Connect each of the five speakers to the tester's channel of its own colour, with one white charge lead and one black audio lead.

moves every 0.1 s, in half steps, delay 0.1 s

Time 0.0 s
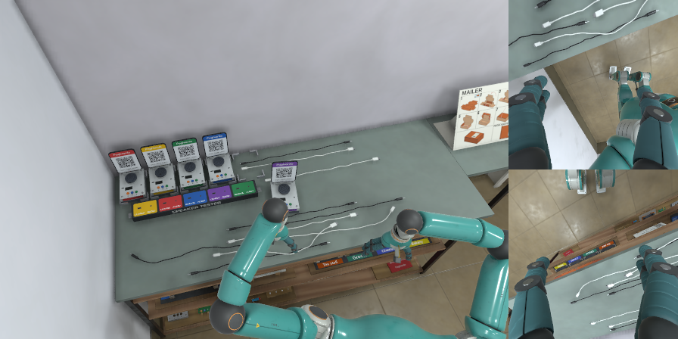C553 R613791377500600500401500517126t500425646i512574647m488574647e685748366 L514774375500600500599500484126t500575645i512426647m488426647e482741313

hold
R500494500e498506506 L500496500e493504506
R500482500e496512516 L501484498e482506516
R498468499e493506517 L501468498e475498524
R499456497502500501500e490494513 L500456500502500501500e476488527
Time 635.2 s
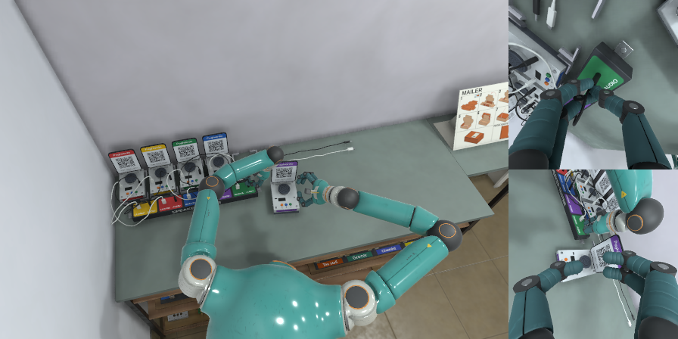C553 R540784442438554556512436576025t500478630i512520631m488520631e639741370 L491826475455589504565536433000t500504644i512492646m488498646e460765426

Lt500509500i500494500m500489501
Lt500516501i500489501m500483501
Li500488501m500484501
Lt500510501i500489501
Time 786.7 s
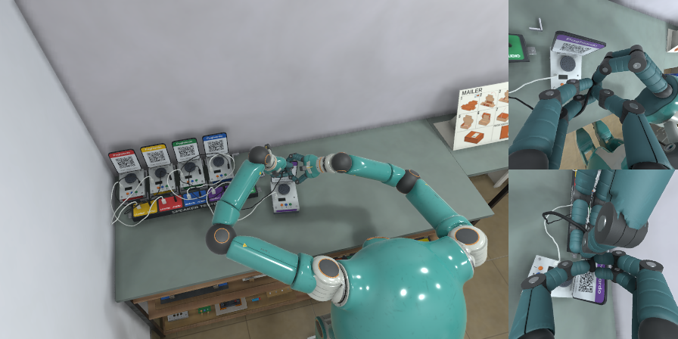C553 R530784464421554528483436575005t500487629i512509630m488509630e644782446 L527779456543583535587451507000t500505645i512491647m488498645e474743367

Rt500497500i500503500m500503500 Li500513495
Rt500496500i500505500m500504500 Lt500486492m500509495
Rt500492501i500509500m500509500 Lt500485492i500513494m500510495
Rt500493500i500509500m500509500 Li500514494
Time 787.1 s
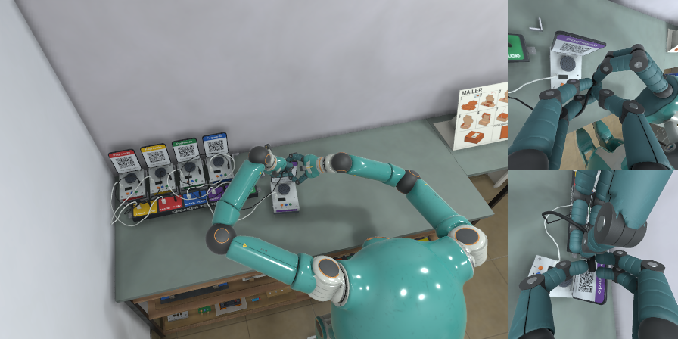C553 R530784464421554528483436575010t500484630i512511631m488511630e644782446 L527779456543583535587451507000t500505645i512491647m488499646e474743367

Rt500496499 Lm500510495
Rt500499499 Lt500484491
Lm500511494
Li500515493
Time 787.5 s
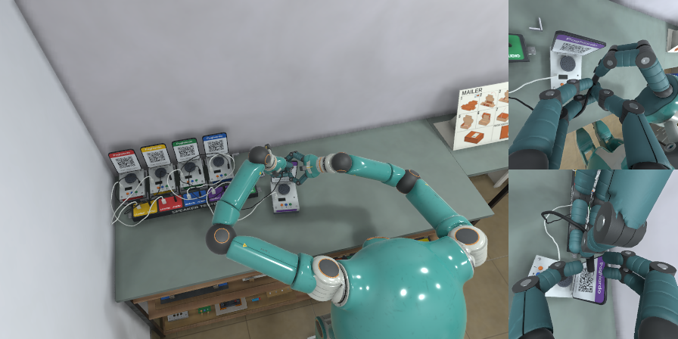C553 R530784464421554528483436575025t500478629i512520631m488520631e644782446 L528779456543583535587451507000t500504645i512491647m488499645e474743367

Lt500483491
Lt500483490m500512494
Li500516493
Lt500482490
Li500516492
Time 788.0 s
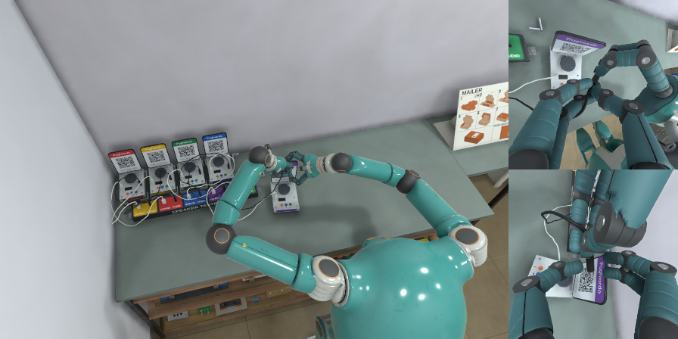C553 R530784464421554528483436575025t500478629i512520631m488520631e644782446 L527779456543583535587451507000t500504644i512491647m488499645e474743367

Lt500482489i500517492m500513493
R506502504 L506504502500502502500
R520506510 L520512504502504506500
R536508515 L528518505502508512500
R550510517 L528520505502514520500
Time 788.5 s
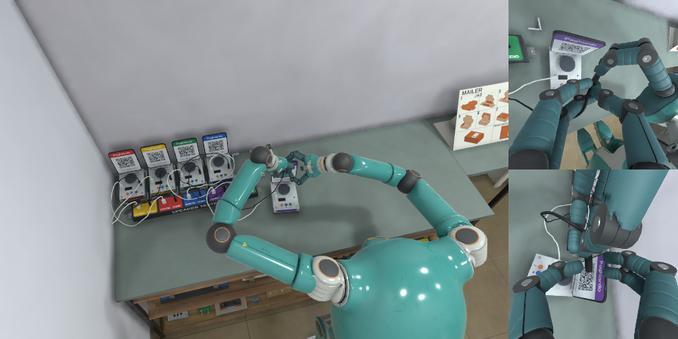C553 R532784465421554528482436575025t500478629i512520631m488520631e646783447 L529780456542584535588453506000t500504644i512491647m488499645e474744369

R558510517e552518503 L524520506503518528500
R562508515 L522520504503522530500
R562506511 L520522502501522528500
R560504509 L518524504499522528500
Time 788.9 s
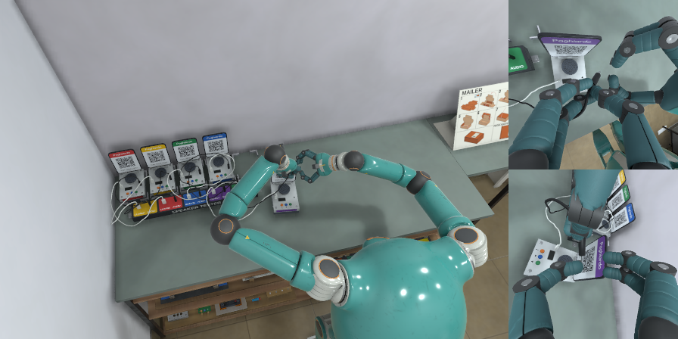C553 R544786468421554528483436575025t500478629i512520631m488520631e658786447 L534785457530590532595470493000t500504644i512491647m488499645e477744376

R560504507 L516524504497522528500
R562502507 L514524504497522528500
R564500505 L514526502497522528500
R562500503 L514528502495522528500
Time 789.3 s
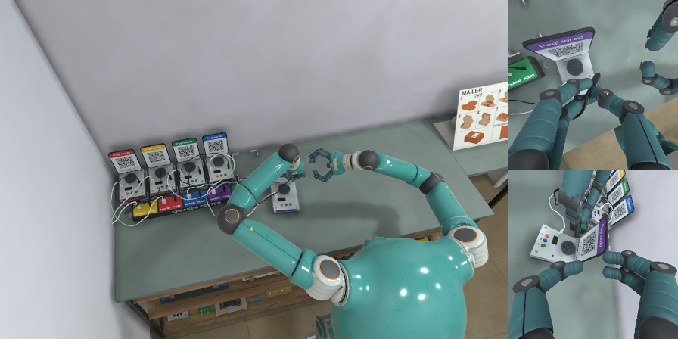C553 R557787470421554528483436574025t500478629i512520631m488520631e671787447 L538790458516595527597491476000t500504644i512491647m488499645e482744385

R562498503e556506489 L512526502495524528500
R562500501 L510528502494524526500
R562498501 L510528502492522526500
R562496501 L510528502492522526500e531496537
